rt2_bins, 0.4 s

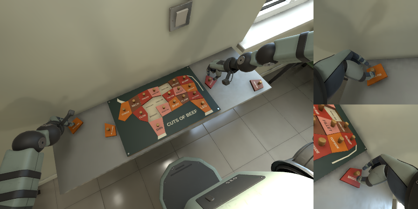R 509 -290 48, 0 -1 -100, 98 19 0, 14, tips 12 21 105, 13 58 106, 6 37 62, -9 34 55. L 600 418 49, 18 -21 -96, -77 -64 0, 14, tips 12 -21 105, 13 -58 106, 5 -37 62, -8 -34 55. Base. Camera 231 108 649, 40 -13 -91, -44 -90 -6

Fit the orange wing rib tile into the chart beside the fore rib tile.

0 130 129 127 128 127 213 210 128 128 128 128 128 128 128 128 128 128 128 128 128 128 128 128 128 128 211 128 128 128 128 128 128 128 128 128 128 128 128 128 128 128
